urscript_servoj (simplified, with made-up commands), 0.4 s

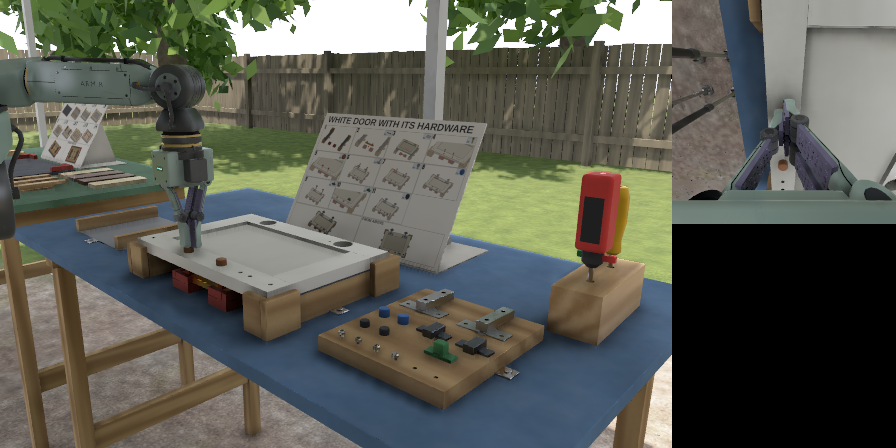R joints -80 108 76 132 -113 -88 35, 555 52 92, 0 0 -100, 100 1 0, 0. Torso joints 618. Base. Camera 77 -779 360, 68 68 -26, 71 -71 0
servoj([-1.3897, 1.8849, 1.3186, 2.3105, -1.9730, -1.5361, 0.6062])
rq_move(255)
set_torso([0.618])
set_base([0.000, 0.000, 0.0000])

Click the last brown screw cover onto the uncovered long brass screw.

servoj([-1.3418, 1.9138, 1.2808, 2.2720, -2.0208, -1.5650, 0.6374])
rq_move(189)
